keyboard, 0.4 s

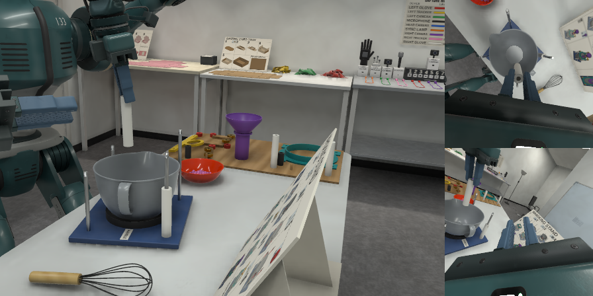R -216 132 579, 79 1 61, 44 -71 -55, 20. L -183 151 828, 18 98 10, 44 1 -90, 18. Base. Camera 439, 1 29 96, 100 -4 0

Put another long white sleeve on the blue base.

L> a59 f20 s46 q1 x18
